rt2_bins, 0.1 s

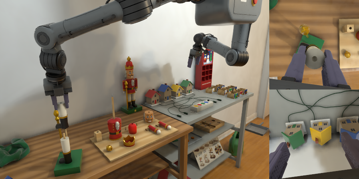R 398 -299 308, 27 -8 -96, -4 99 -9, 94. L 255 750 273, 34 -8 -94, -22 -98 0, 32. Base. Camera -495 908 520, 79 -56 -27, -59 -81 -5

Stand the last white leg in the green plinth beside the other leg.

0 128 128 128 128 128 128 0 128 128 126 129 128 127 253 128 128 128
